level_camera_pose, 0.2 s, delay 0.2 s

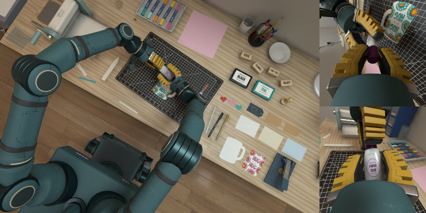R 30 860 255, -67 11 74, 68 -31 66, 35. L -3 839 277, 69 61 -40, -53 80 30, 17. Camera 984, 1 99 11, 100 -1 0
R508715314433511574568469566035 L499710319569561460447580530017

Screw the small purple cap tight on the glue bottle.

R507715314433511574568468566025 L499710319569560460512545588013
